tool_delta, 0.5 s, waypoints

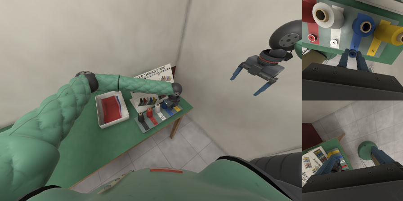R 449 334 372, 0 100 0, 43 0 -90, 110. L 149 660 463, 0 100 0, 84 0 55, 24. Base. Head -8 50. Camera 746, 0 77 64, 100 0 0

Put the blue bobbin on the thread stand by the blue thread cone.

R500500500 L500506499500500500494
